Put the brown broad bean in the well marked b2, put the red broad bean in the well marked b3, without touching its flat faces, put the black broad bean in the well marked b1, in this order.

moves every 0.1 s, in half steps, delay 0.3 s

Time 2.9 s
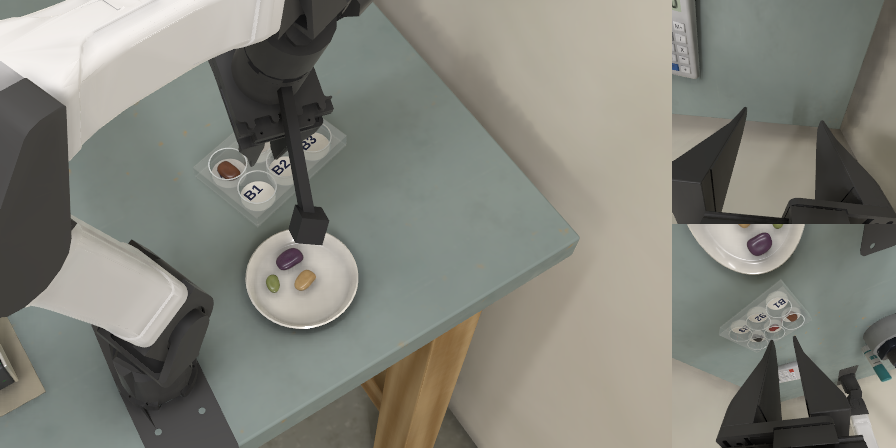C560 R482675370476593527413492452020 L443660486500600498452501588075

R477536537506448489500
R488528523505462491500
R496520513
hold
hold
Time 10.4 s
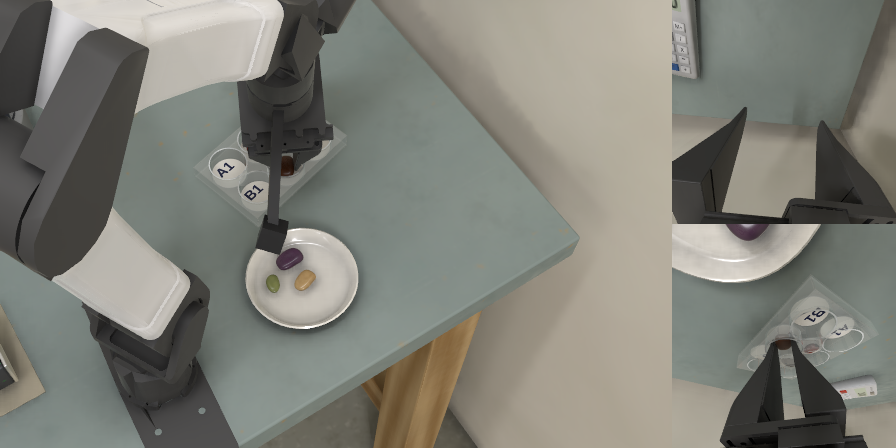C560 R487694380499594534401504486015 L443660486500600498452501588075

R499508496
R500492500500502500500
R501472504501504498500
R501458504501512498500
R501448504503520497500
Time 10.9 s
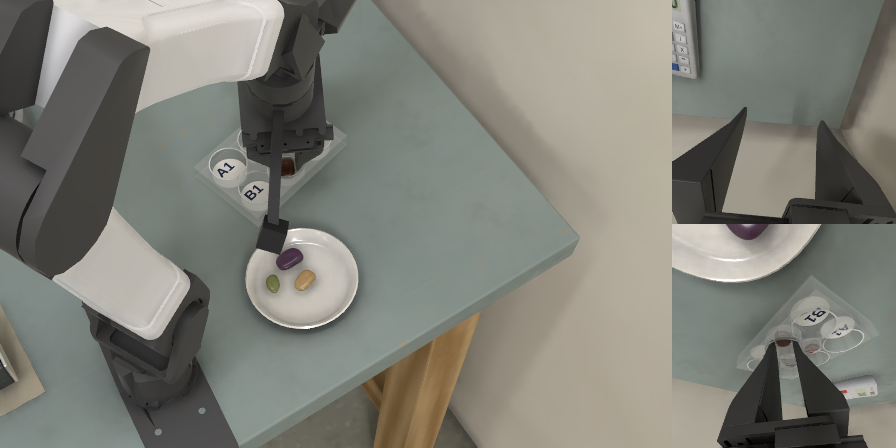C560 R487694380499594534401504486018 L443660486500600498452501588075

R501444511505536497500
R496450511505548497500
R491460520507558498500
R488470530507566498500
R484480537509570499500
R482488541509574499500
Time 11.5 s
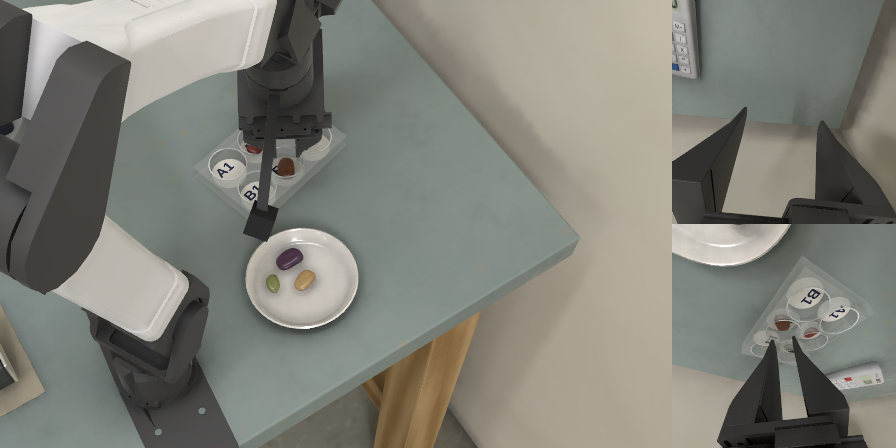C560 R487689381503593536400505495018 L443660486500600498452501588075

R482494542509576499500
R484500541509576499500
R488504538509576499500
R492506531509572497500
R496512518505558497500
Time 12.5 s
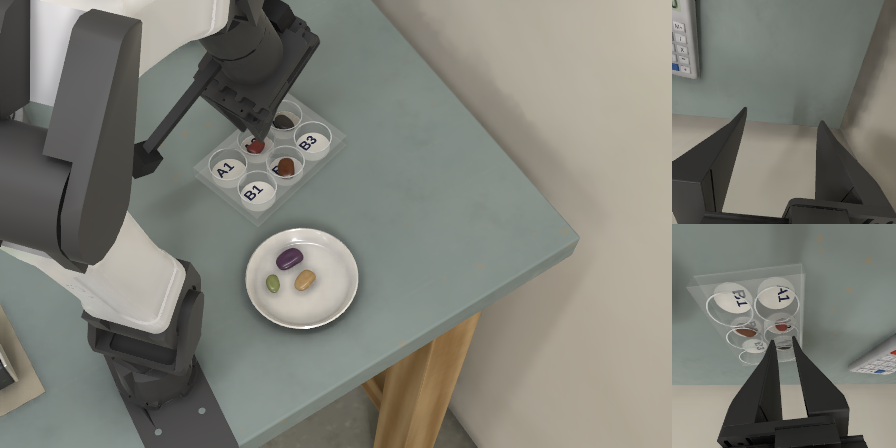C560 R479689386523593528418504556018 L443660486500600498452501588075

hold
R504514495
R507518492498504499500
R509524492
R506530494
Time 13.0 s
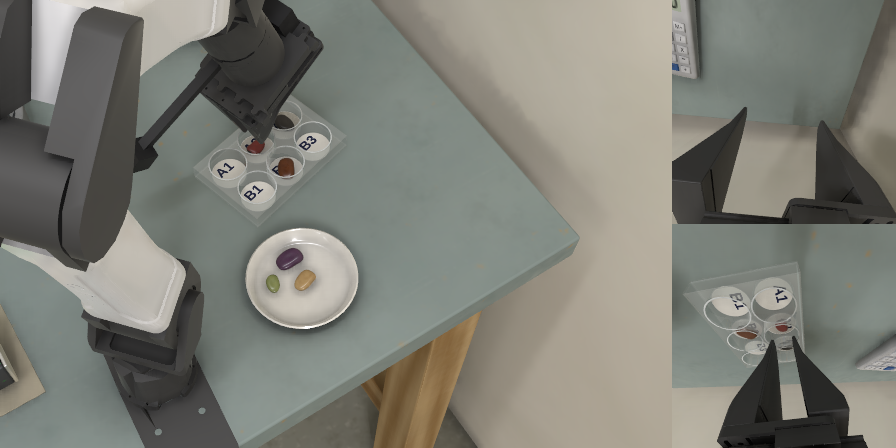C560 R480690386525593527420504560018 L443660486500600498452501588075

R506532496500502500500
R504534499
R506532500500500500500
R506530502500500500497
R504528499500500500496
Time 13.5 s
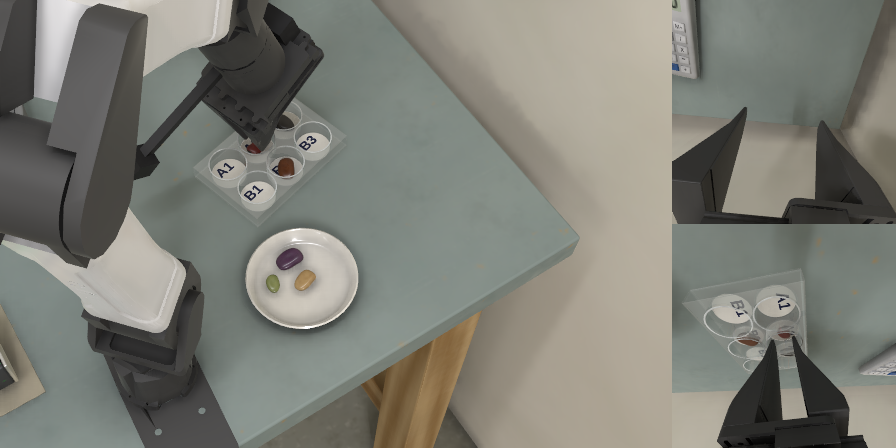C560 R480692385525593526421504561018 L443660486500600498452501588075

hold
hold
R496520499498496499500
R492522499
hold
R492524499
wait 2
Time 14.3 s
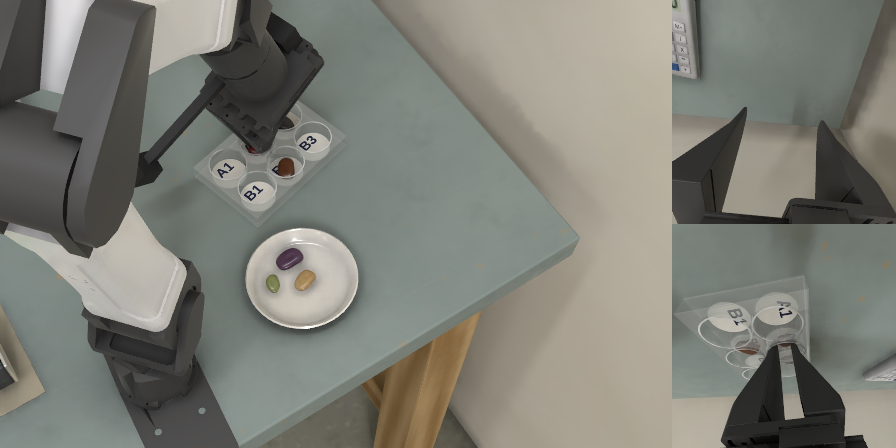C560 R480695386525593527421504561014 L443660486500600498452501588075

hold
R497510501499498502497
R501500504500500500500
R501498504
R499498502500500500500
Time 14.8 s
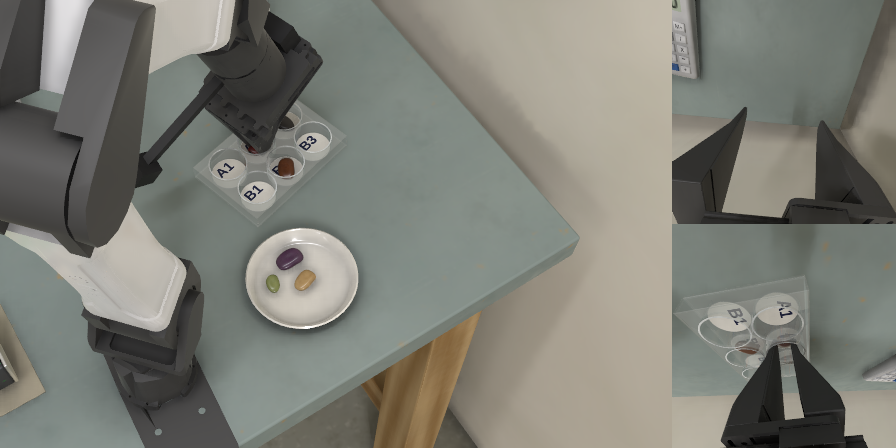C560 R480695386526593527421505561013 L443660486500600498452501588075

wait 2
R501486504502494501500
R501472504501488503500
R500458506501476503500
R502448507501462503500
R507442511502450501500
R514448509502440501500
R522462505497434501500
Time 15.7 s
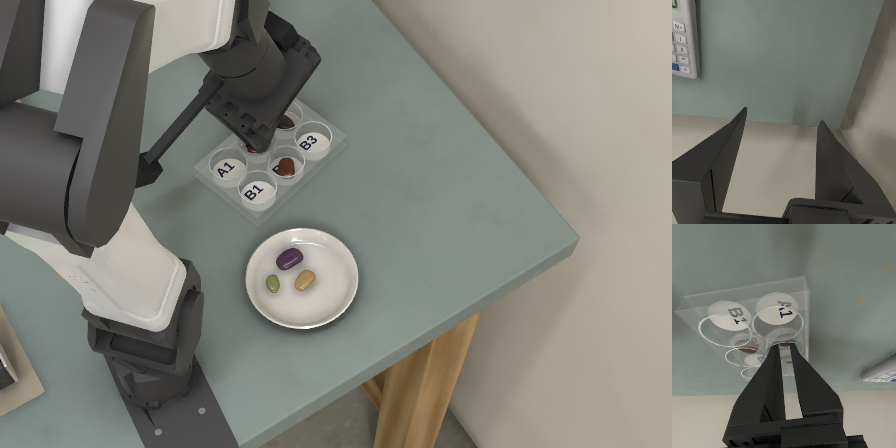C560 R480693386524593527418504558012 L443660486500600498452501588075

R530478504497432503500
R539486504497430503500
R542494506497430501500
R542502507497430501500
R539506509497432501500
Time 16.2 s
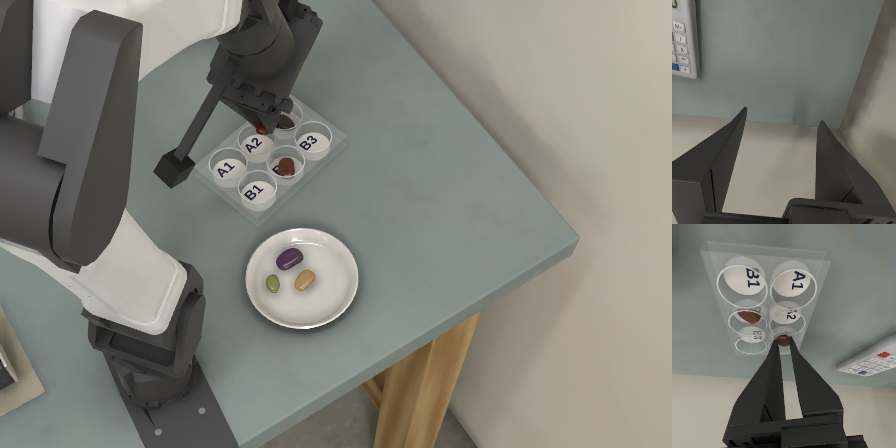C560 R483687387517593533407504536012 L443660486500600498452501588075

R535506509499436502500
R530506510499442502500
R520504509
R511502506499470502500
hold
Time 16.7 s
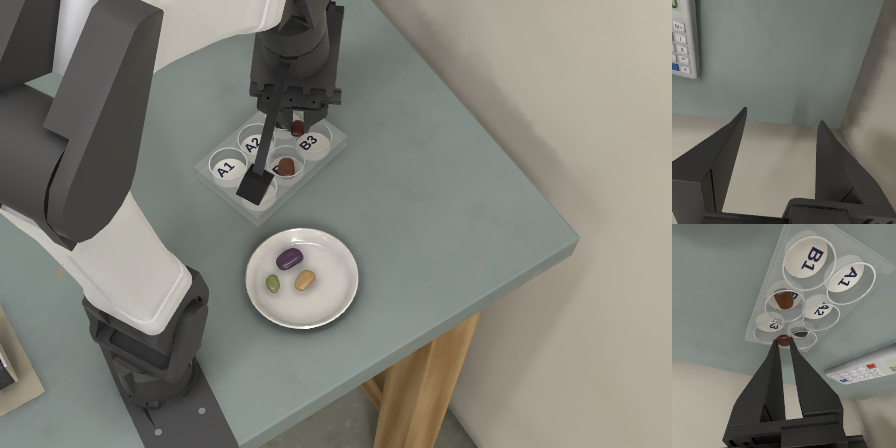C560 R491688387505594534400504505012 L443660486500600498452501588075

hold
hold
R503496505501496503500
hold
R503498505
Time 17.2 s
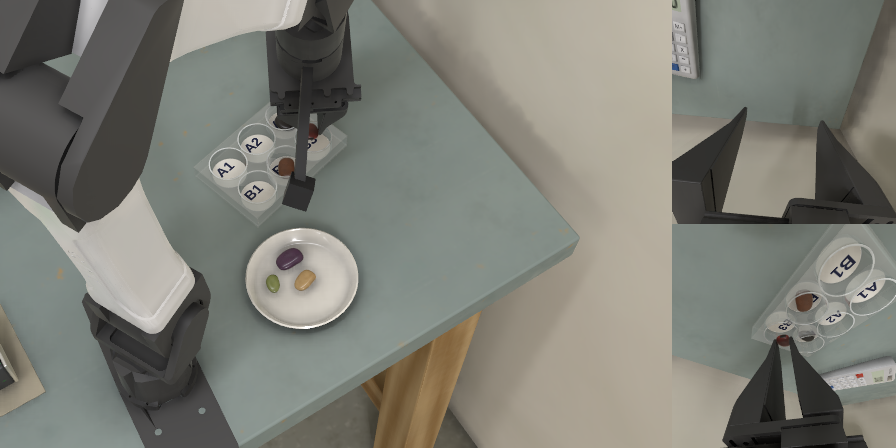C560 R493689387499594534401504488012 L443660486500600498452501588075

R501510503
R500522500499500502500
R501532498
R501538498
R502542494
R503538497
R504528499500500500500
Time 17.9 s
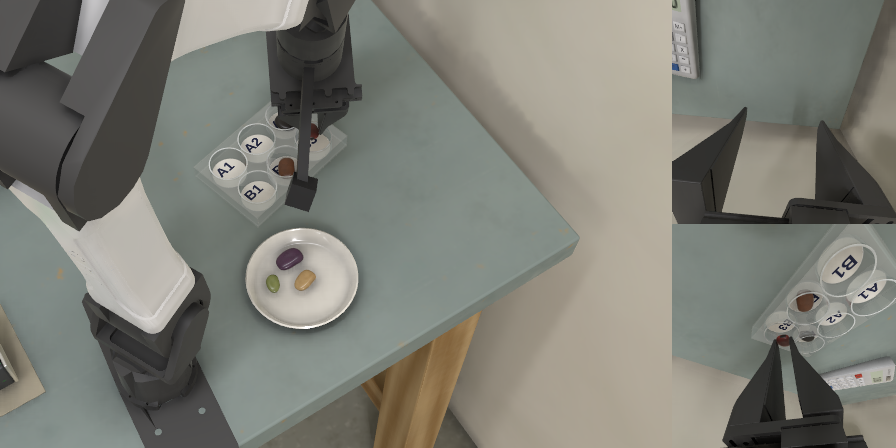C560 R493690387499594534401504487012 L443660486500600498452501588075

R504522501500500500500
hold
hold
hold
hold
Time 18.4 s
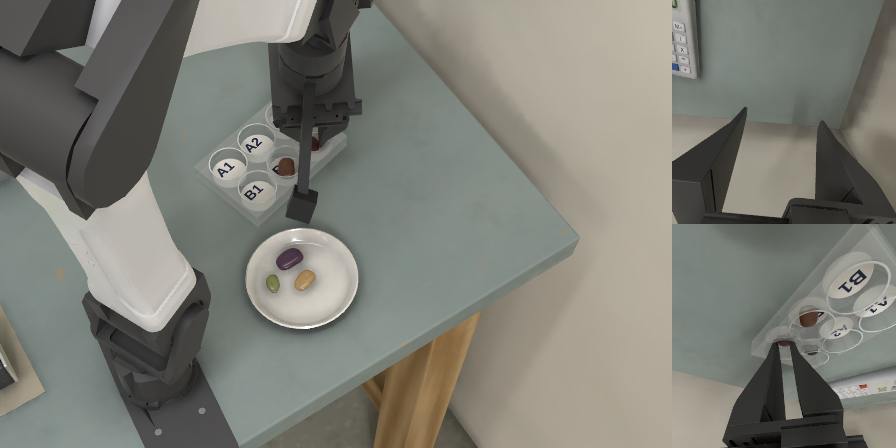C560 R493694387499594533401503488012 L443660486500600498452501588075

R499514496497500501504
hold
hold
hold
R499508496
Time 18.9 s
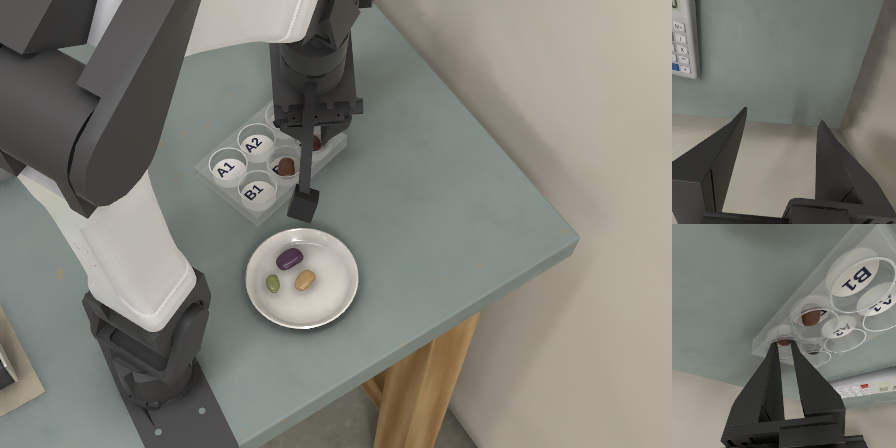C560 R494694387499594534401503488016 L443660486500600498452501588075

R500490500502498501500
R503468505504494499500
R500454506504488499500
R498444508504480499500
R491444514504466501500
R482454517503452503503
R472470516499442504500
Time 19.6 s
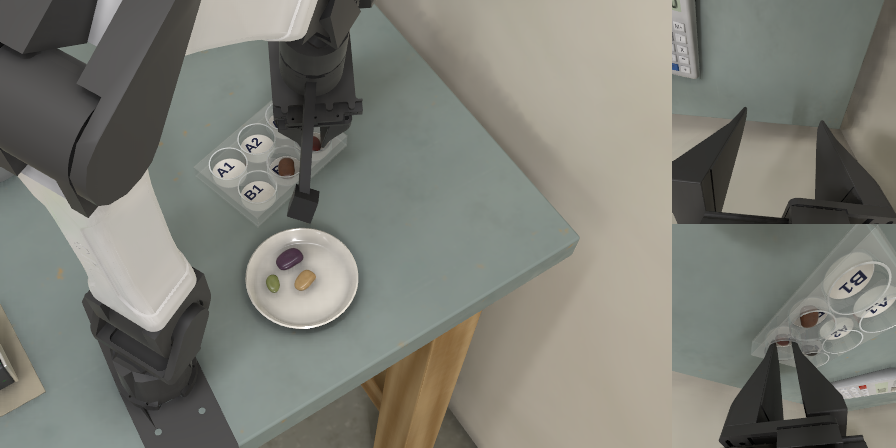C560 R493694387498594533401503486016 L443660486500600498452501588075

R467482517499434504500
R462490521496430505500
R462498525496428505500
R464504526497428503500
R465508524499426504500
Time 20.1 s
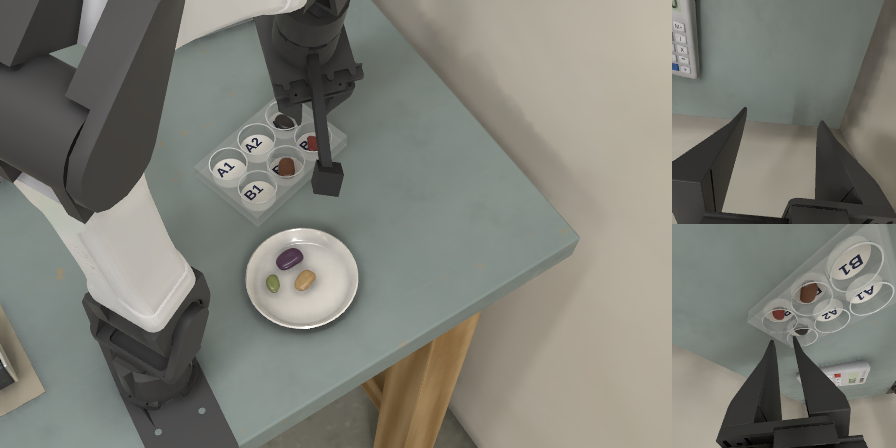C560 R491687390491594533407504464019 L443660486500600498452501588075

R468512521501426504500
R473514518501430504500
R480512515501444504500
R487506513
hold
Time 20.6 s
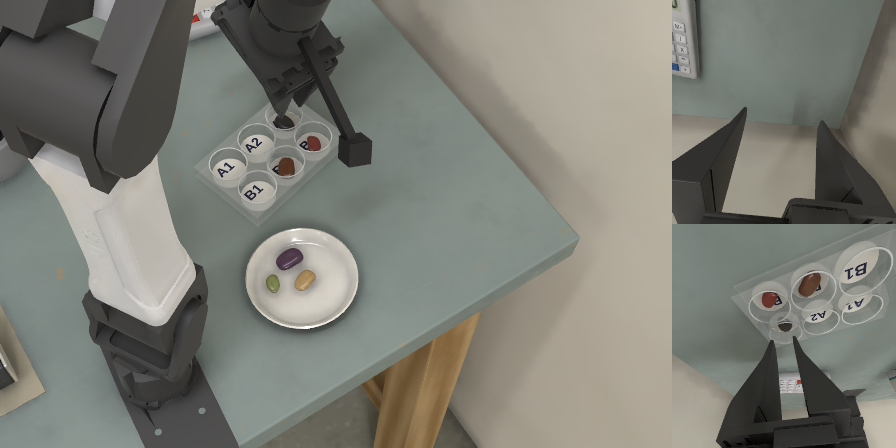C560 R486688393479594525427502432019 L443660486500600498452501588075

hold
hold
R501512503499498502500
R505524497499502502500
R501532496
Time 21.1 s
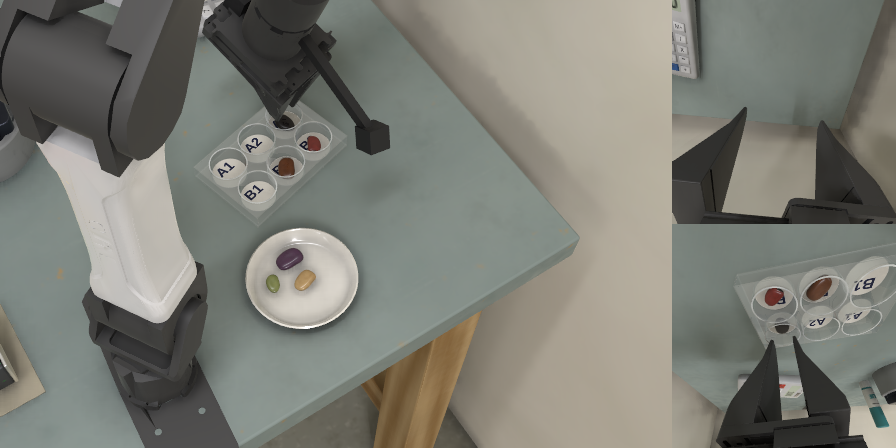C560 R485690394474594521440501420019 L443660486500600498452501588075

R494538498499500502500
R490540499
R489536501
R492532504
R493530502497502501497
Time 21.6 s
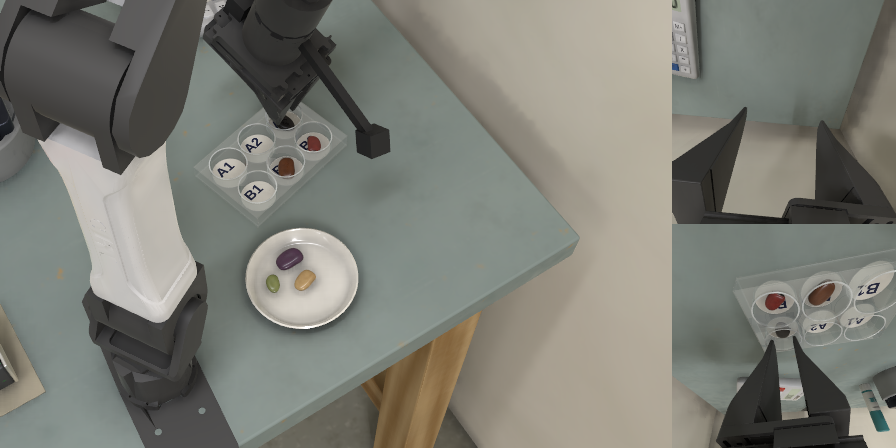C560 R485692394474594521440501420019 L443660486500600498452501588075

R492528499
hold
R492524498
hold
hold
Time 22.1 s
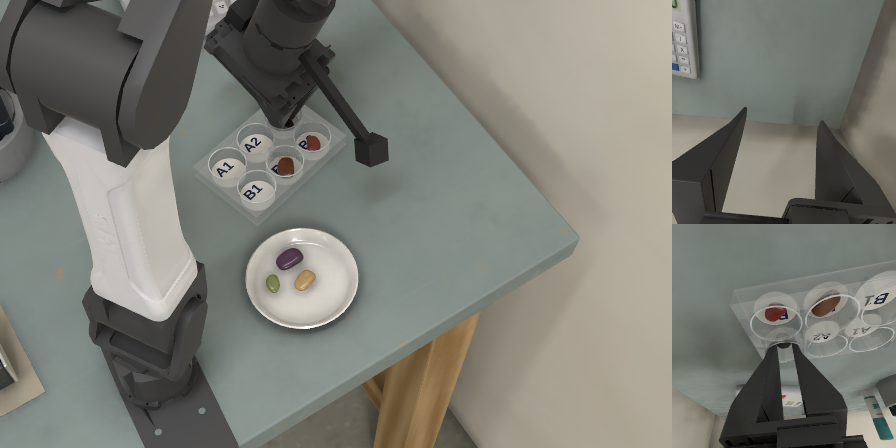C560 R485695394474594521440501420016 L443660486500600498452501588075

R496510501499500502497
R499498502500500500500
R501496503
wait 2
R506482502503500499500
R509466503
R508454501504498499500
R506444496
R498448474503496499500
R489460444497496501500
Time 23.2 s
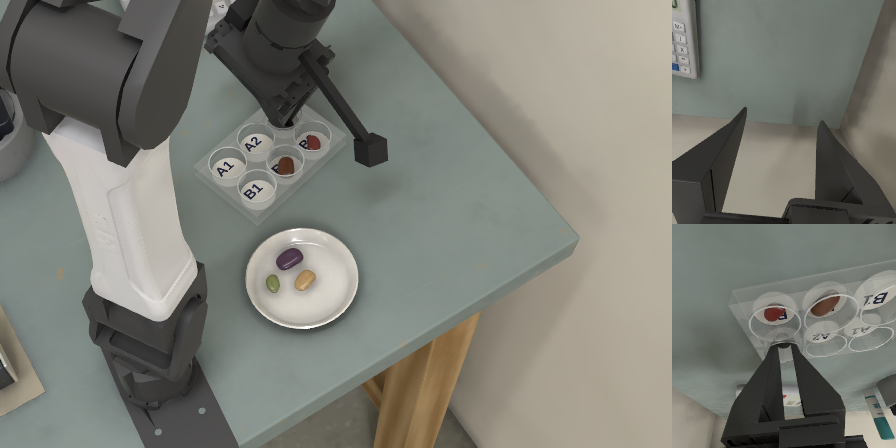C560 R485695394474594521439501421015 L443660486500600498452501588075

R480474420
R474490401493496502500
R468504386
R467510388492494504500
R474512405
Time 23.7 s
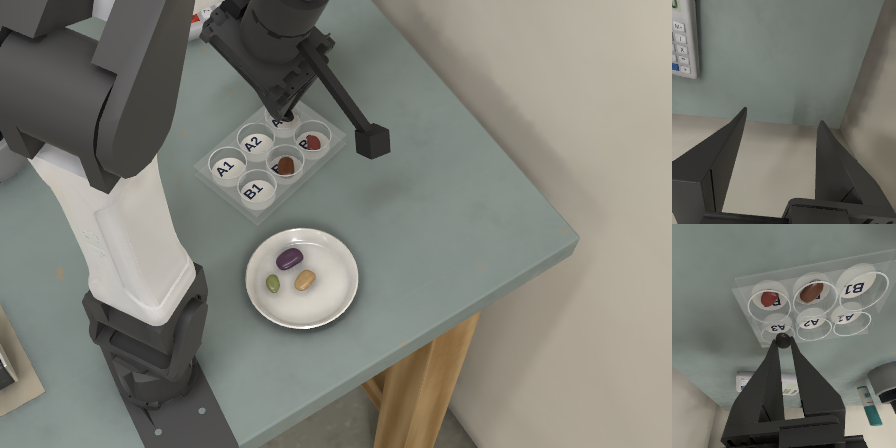C560 R485688391475594523440503420015 L443660486500600498452501588075

R482514427497494501500
R489512456502496501500
R497510484504496499500
R501506498
R503504505505498497500
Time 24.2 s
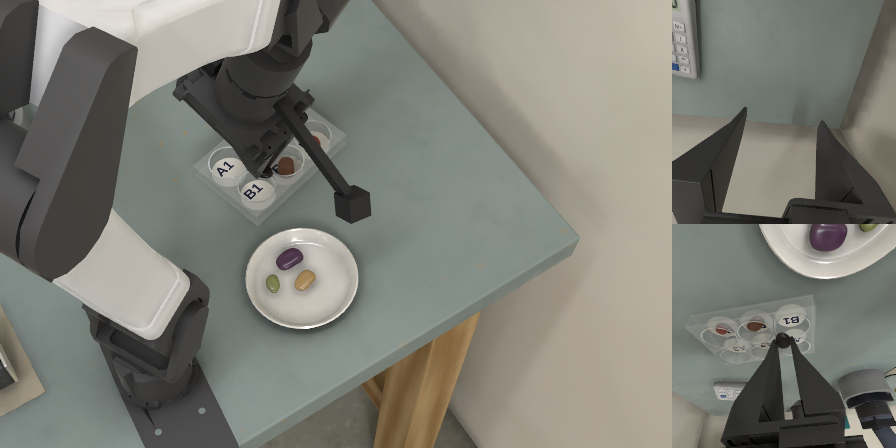C560 R480689373474594520440501420015 L443660486500600498452501588075

hold
hold
R499512504502498501500
R494522504499498502500
R494530504
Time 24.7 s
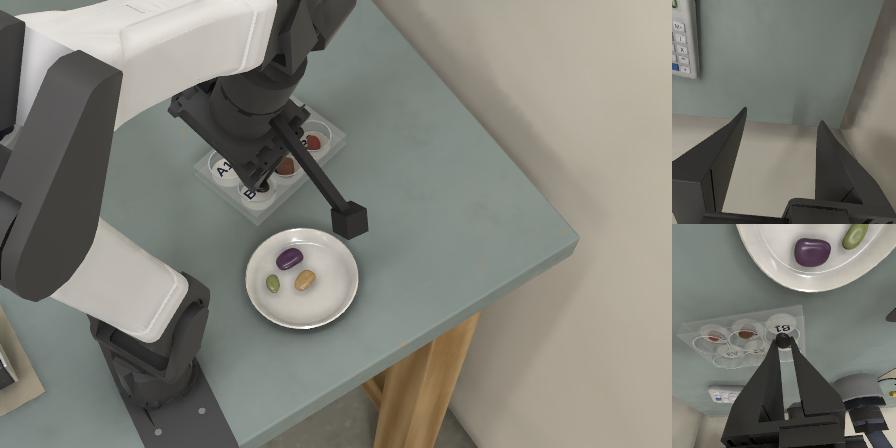C560 R480690372474594520441501419015 L443660486500600498452501588075

R493536502497498501500
R494536500497498501500
R493530502
R496524501
hold
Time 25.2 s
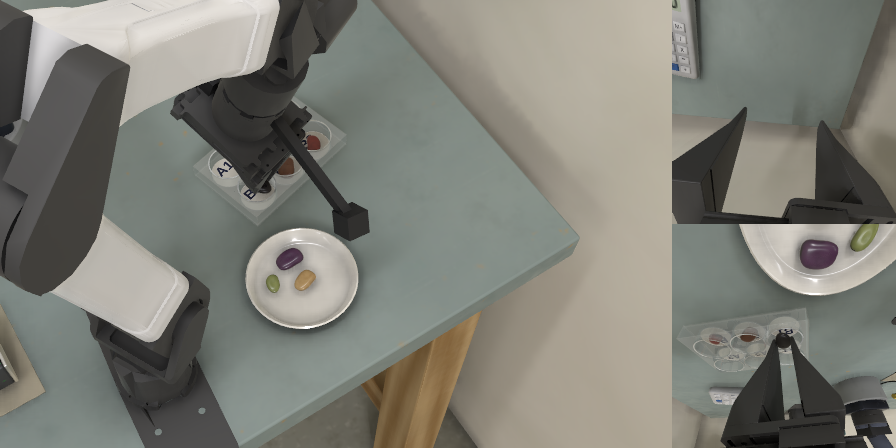C560 R480692373474594520441501419015 L443660486500600498452501588075

hold
hold
R496510499
hold
R495510496497500501503
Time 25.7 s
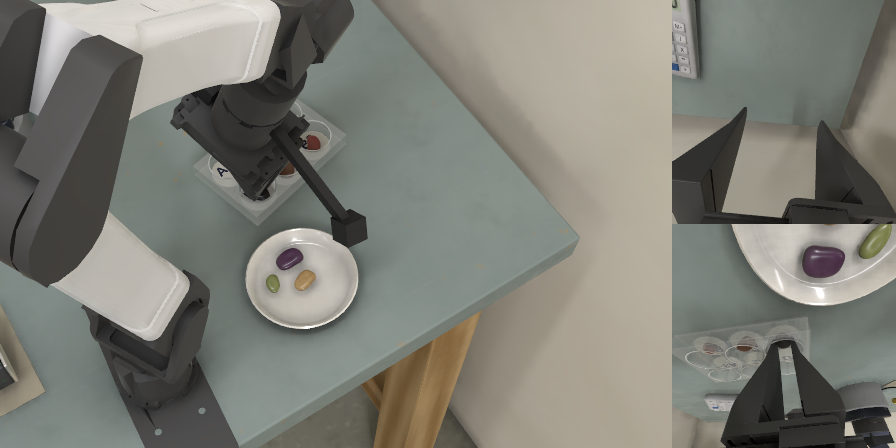C560 R480694373474594520442501418015 L443660486500600498452501588075

R495510496
R497506497
R500488500500500500500
R504464501503500499500
R504434501502498501500
R503404499504498501500
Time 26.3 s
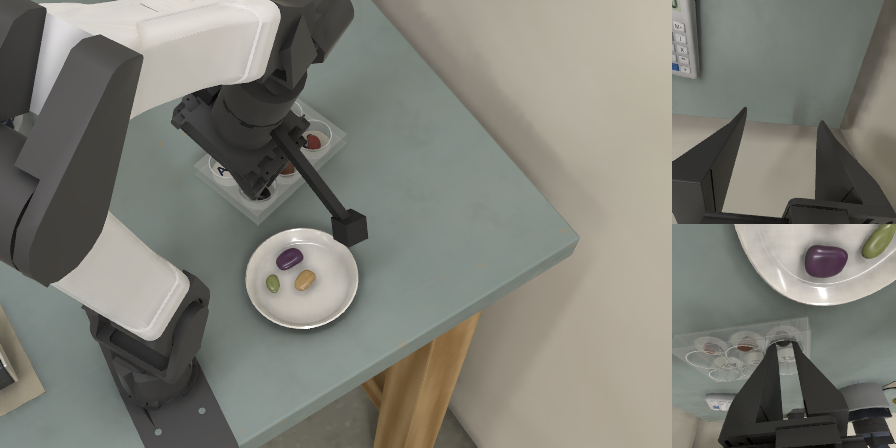C560 R480695373474594520442502418018 L443660486500600498452501588075

R509380490504496501500
R511376472501494503540
R517384449496494505540
R519398437494494506540
R516424440496494507523
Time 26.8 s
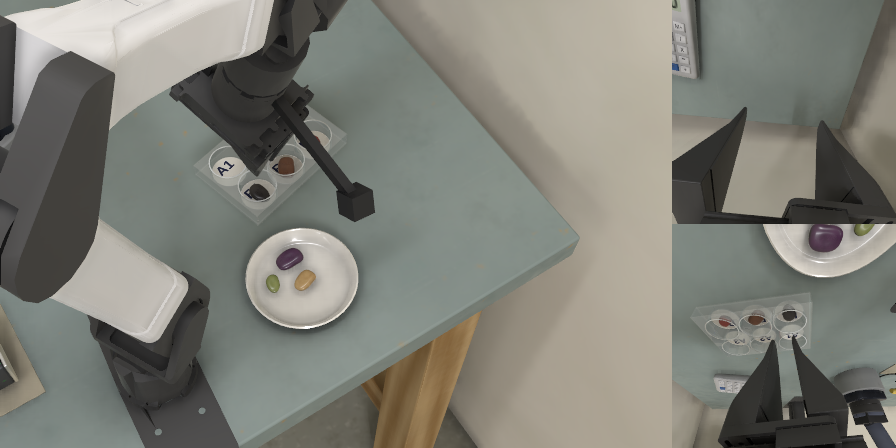C560 R483681374476594524442506419029 L443660486500600498452501588075

R509450453496496505500
R500470468
R495482484
hold
R499486502
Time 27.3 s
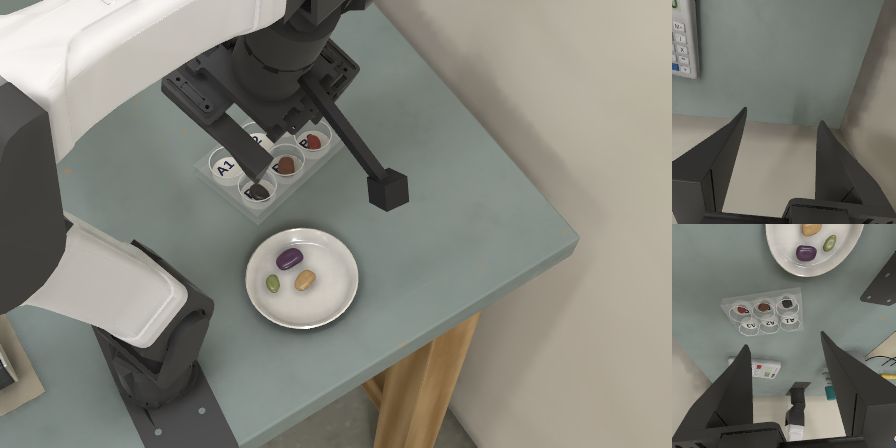C560 R487669366476594522441503420074 L443660486500600498452501588075

hold
hold
hold
hold
hold
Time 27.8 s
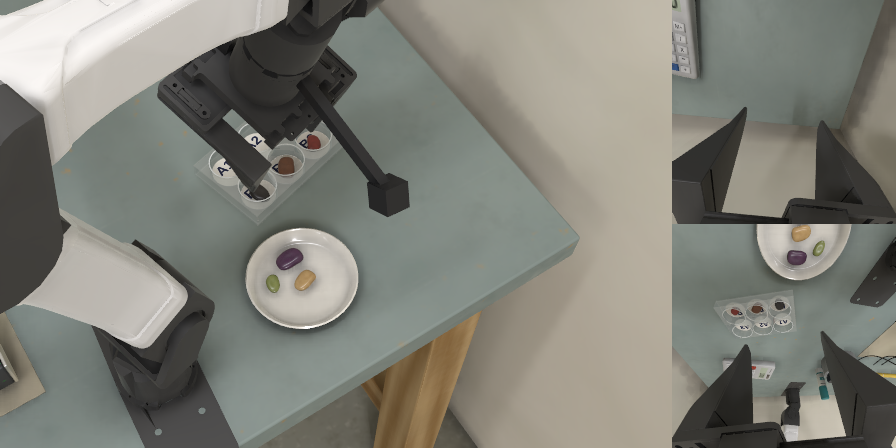C560 R486669365474594520442501419074 L443660486500600498452501588075

hold
hold
hold
hold
hold
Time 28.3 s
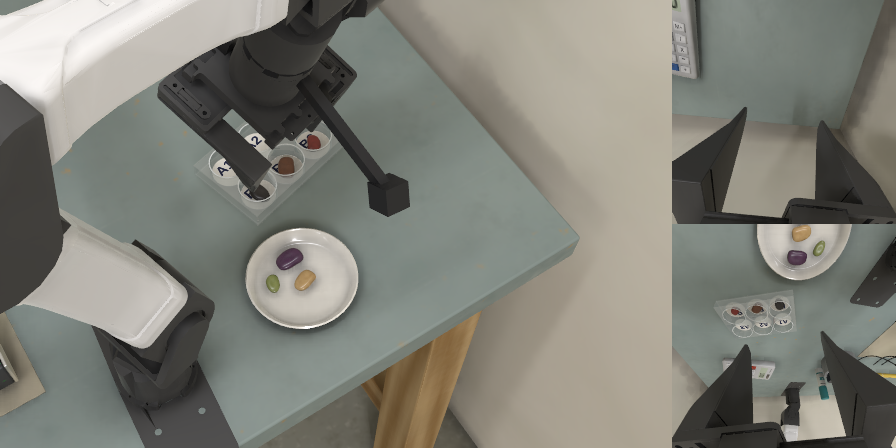C560 R486669365474594520442501418074 L443660486500600498452501588075

done
